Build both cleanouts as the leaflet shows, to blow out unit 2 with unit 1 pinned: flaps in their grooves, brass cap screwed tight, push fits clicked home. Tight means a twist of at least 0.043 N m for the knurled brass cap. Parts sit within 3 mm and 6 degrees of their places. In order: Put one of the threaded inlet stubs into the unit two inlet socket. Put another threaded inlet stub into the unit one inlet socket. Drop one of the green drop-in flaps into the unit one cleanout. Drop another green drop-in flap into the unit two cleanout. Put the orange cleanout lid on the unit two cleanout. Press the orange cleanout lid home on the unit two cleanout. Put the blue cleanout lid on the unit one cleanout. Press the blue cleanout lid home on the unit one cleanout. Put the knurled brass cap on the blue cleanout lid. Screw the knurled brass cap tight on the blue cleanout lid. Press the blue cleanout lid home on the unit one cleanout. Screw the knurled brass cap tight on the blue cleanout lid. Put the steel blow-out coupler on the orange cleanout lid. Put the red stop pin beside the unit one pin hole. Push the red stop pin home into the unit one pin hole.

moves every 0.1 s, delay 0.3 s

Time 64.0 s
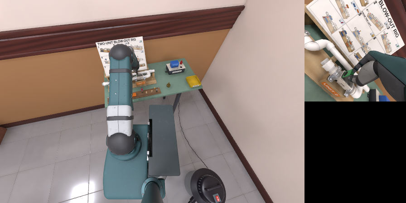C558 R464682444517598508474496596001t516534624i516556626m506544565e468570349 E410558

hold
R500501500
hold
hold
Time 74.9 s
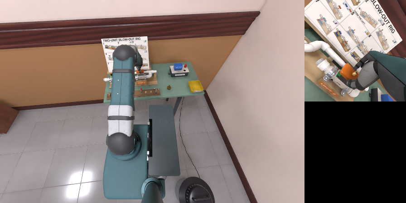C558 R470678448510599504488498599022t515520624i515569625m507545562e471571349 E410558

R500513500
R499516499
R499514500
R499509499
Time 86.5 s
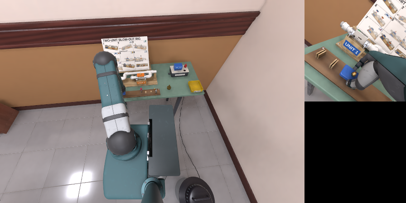C558 R425709408488599501486498599021t515520624i515568625m507544565e448576349 E410558

R480462535499501501500
R476476543499501502500
R474489547
R477500542500500501500
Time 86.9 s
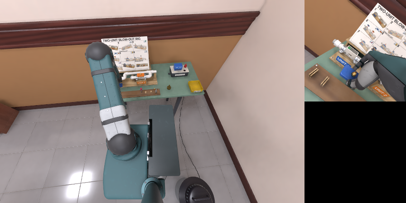C558 R421690414487599501486497599021t515520624i515568625m507544563e449563342 E410558

R482507533500500501500
R488510522
R492509514
R496506506
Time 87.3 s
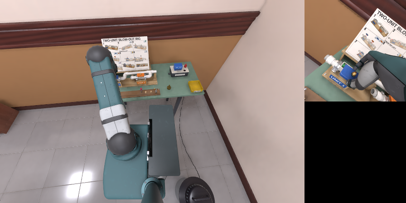C558 R410682434485599499487499599022t515520624i515568625m507545563e446570345 E410558

R499502502
hold
hold
hold
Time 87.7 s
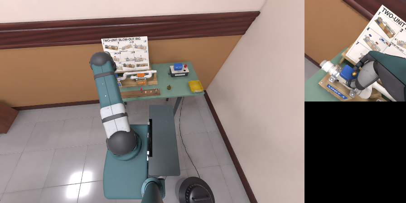C558 R406685440484599499487499599022t515520624i515568625m507545563e444578348 E410558

R500503500500501501500
R501506500499502501500
R501508501498502501500
R500508501
R500508500
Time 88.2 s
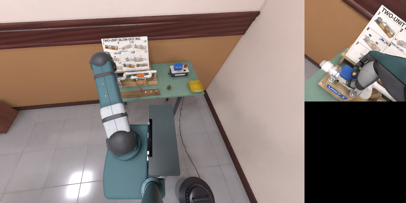C558 R406685441484599500487498599022t515520624i515568625m507545563e444579348 E410558

R500507499
R500504500
hold
hold
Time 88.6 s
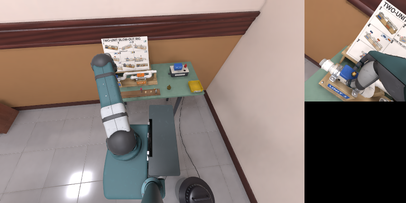C558 R406689441483598498489500599022t515520624i515568625m507545563e444581349 E410558

Rt500508499i501493499
Rt500501500i500500501
Rt500498500i500502500
Rt500496500i500504500
Rt500494500i500509499m500499503
Rm500499506
Rt500500499i500505500
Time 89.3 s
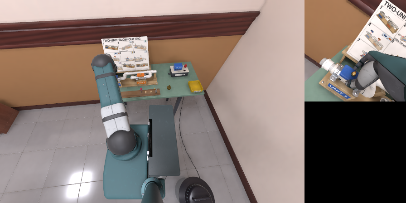C558 R406690441483598498489500599024t515518625i515570626m507545563e444582350 E410558

Rt500502500i500501500m500500506
R500498500m499500506
R500494500
R500490499
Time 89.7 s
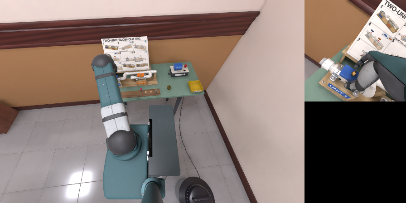C558 R406690441483598498489500599032t515513624i515578625m507544568e444582350 E410558

R500486498m500500501
R501486497
R500487498
R500492498t500501500
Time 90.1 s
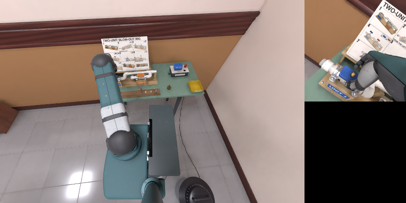C558 R406689441483598498489500599030t515515625i515578625m506543573e444580349 E410558

hold
hold
hold
Rt499512500i500488500
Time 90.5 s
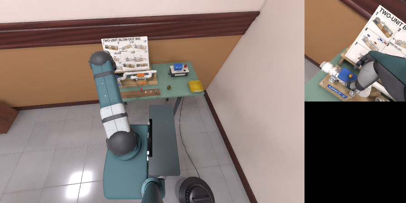C558 R406683440483598498489500599030t515515625i515578625m506543574e444576348 E410558

hold
Rt500512500i500488500
Rt501504499i501496499
Rt500503500i500497500
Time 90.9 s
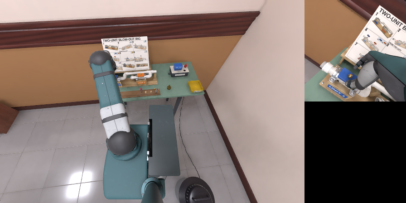C558 R406683440483598498489500599021t515521625i515572626m506543574e444576348 E410558

Rt500504499i500496499
Rt500501500i500499500
Rt500505499i500496499
Rt500499500i500501500
Rt500505499i500496499m500500499
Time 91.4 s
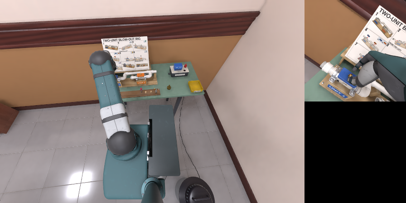C558 R406683440483598498489500599009t515530624i515564625m506543574e444576348 E410558

Rt500498501i500502501m500500501
hold
Rm500500501
R500502500t500498500
R500505500
R500509500
R500511500500499499500
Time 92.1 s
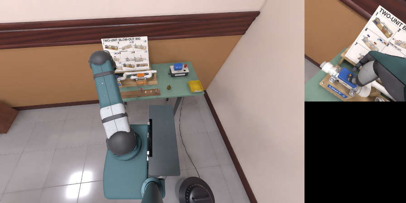C558 R406683440483598498489500599008t515531625i516564626m506543575e444576348 E410558

R500512500
R500511500
R500511499
R500515499t500501500i499501500
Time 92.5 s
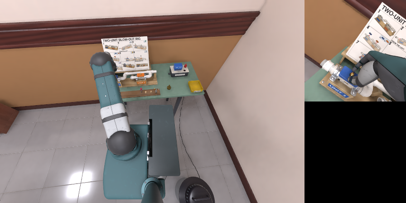C558 R406687440484599498488500599009t515530624i516564626m506543575e444579348 E410558

R500516499t500502500
Ri499502501
Ri499503501
Rt500504499i499504501
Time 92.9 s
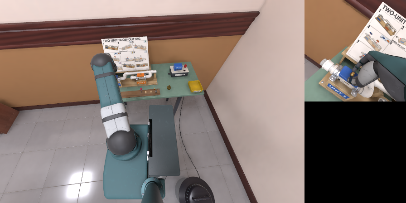C558 R406688441483599499488499599009t515528625i516562625m506543575e444580350 E410558

Rt500505499
R501508498t500503499i498507502
R501494498i498507502
R510480497499501499500i498507501
R524466496500502499500t500500499i499504500
R541468492500504498500t500499500i500499499
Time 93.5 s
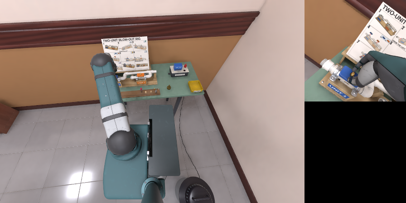C558 R406688440483599499488499599009t515529624i515563625m506543575e444580350 E410558

R555483490500505497500i501497500
R563495490500506497500t500499501
R565499490500506496500
R566500490500506496500
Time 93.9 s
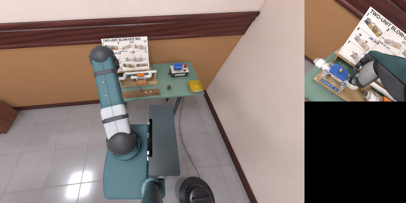C558 R418676438485599500492499600011t515530624i515567626m506543575e449569346 E410558

R567500490499507496500
R567500490499507497500
R567500490499507496500
R567501489500507496500
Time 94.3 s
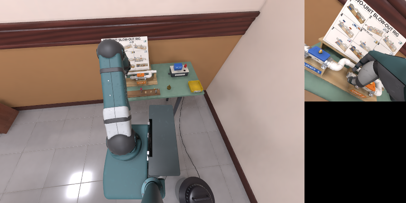C558 R445676434490599501501499600011t515529624i515566626m506543575e460562344 E410558

R568502489500508497500
R566508490499508497500
R563518491499507497500
R555533492499506497500
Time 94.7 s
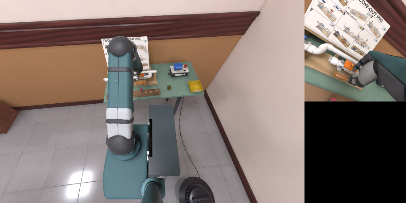C558 R469676430494600501510499600011t515529625i516566626m506543575e472558342 E410558

R545547493499505498500
R533552495500504498500
R524549496
R516538496500501499500
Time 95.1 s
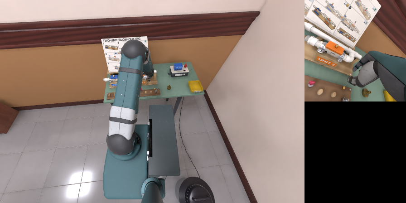C558 R496686426498600500521500598011t515529625i516566626m506543575e483562343 E410558

R511528497500501499500
R506516499
R503507499
hold
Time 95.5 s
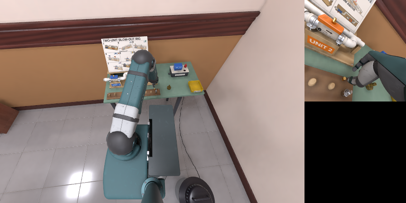C558 R505704424500600500525500597011t515529625i516566626m506543575e489576349 E410558

hold
hold
hold
R499506500
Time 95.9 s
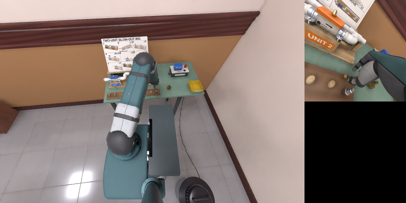C558 R506707424501600500525500597011t515529625i516566626m506543575e491580351 E410558

R497512500
R497518500500500501500
R497520500
R498519500
R499515500
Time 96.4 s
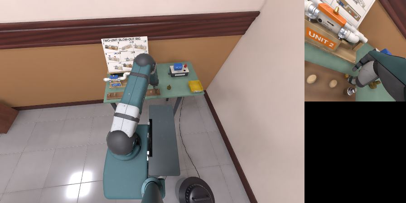C558 R506711424500600500525500597011t515529625i516566626m506543575e490582351 E410558

hold
R500502500
hold
hold
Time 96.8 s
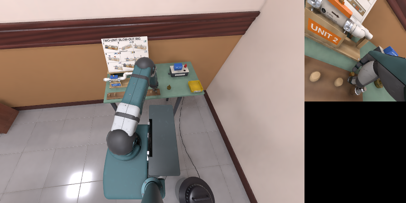C558 R505718424500600500525500597011t515529625i516566626m506543575e491588353 E410558

Rt500505500i500493500
hold
Rt500505500i501492500
Rt500505500i501492500
Rt500501499i500496499
Rt500505498i501493497m500500499
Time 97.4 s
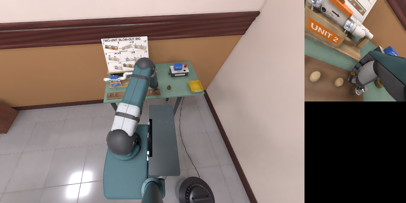C558 R505718424500600500525500597005t515532625i515561626m506543575e491589353 E410558

Rt501510497i502488495m500500497
Rt501515495i502487494
Rt502515495i502488495m500500497
Rt502515495i502487495m500500497
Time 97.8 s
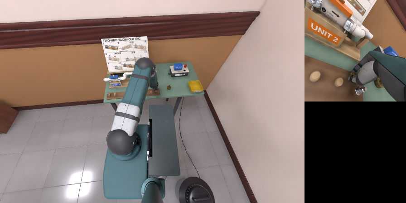C558 R505718424500600500525500597002t515533625i516556627m506543574e491588354 E410558

Rt502514496m500500497
Rm500500497
hold
R500493500m500500497
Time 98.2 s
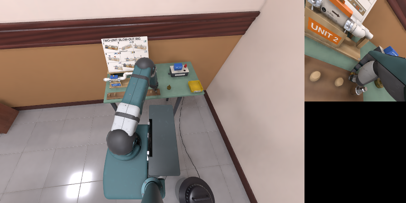C558 R505718424500600500525500597000t515535624i516556626m506544571e491589353 E410558

R499480500
R495465501500499500500m500500497
R488452502500498500500
R478447503500496500500m500500497
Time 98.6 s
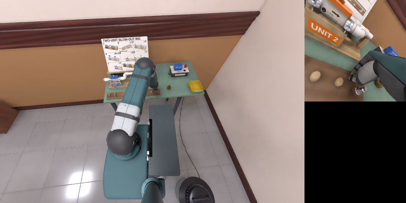C558 R505717424500600500525500597001t515534624i516556626m506544568e491588353 E410558

R467449505499494500500
R459454507499492500500
R453460508499491500500m500501499
R447465509500490500500
